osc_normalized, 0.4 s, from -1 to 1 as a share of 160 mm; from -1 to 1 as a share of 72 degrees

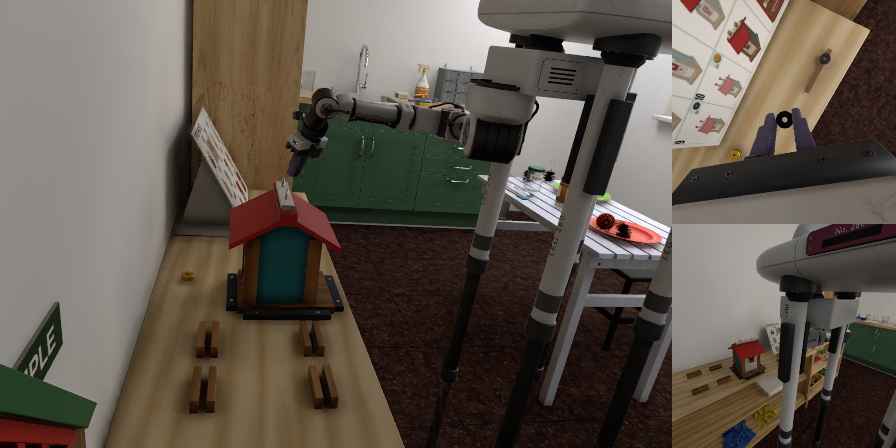R 587 -438 144, 25 -30 -92, -76 -64 0, 23. Base. Camera 772 977 528, -21 -91 -35, -98 18 11

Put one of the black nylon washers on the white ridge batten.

[0.089, 0.527, 0.244, 0.000, 0.025, 0.147, 1.00, 0.000, 0.000, 0.000]
